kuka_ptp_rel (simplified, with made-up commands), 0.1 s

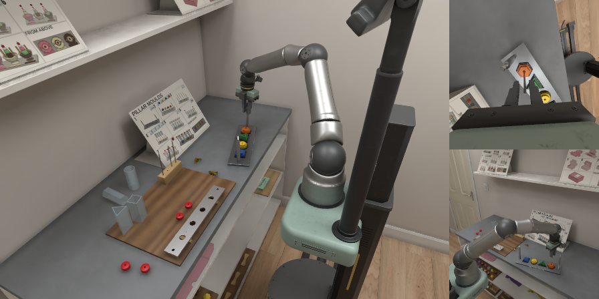R joints 69 46 44 82 -32 64 -95, 494 -394 960, 4 1 -100, -96 26 -3, 20. Torso joints 509. Camera -29 874 1671, 38 -73 -57, -90 -43 -5

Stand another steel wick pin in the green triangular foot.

PTP_REL {A1 0.08, A2 -0.50, A3 0.22, A4 -0.39, A5 0.40, A6 0.78, A7 -0.26}
